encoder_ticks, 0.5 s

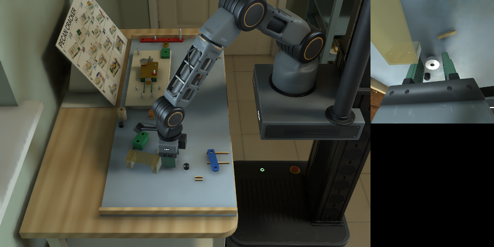R joints -35 45 96 0 39 43, 460 277 29, 0 0 -100, -13 -99 0, 42. Torso joints 518. Base. Camera 375 1151 1025, 3 -71 -70, -100 -2 -2
1652,2564,3138,2046,2491,2533,42,518,0,0,2048

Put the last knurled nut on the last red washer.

1651,2562,3140,2043,2491,2536,0,518,0,0,2048
